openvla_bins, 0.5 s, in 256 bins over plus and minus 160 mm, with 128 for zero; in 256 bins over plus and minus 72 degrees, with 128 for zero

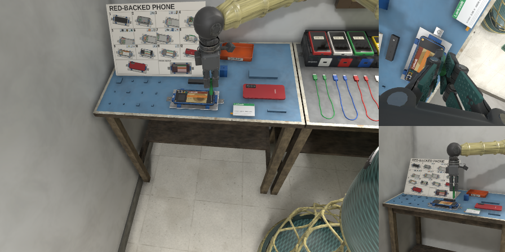R 77 -159 885, 10 58 81, 5 81 -59, 6. Base. Camera 1585, -9 -59 -81

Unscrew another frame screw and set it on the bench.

128 123 121 133 156 167 0 128 128 128
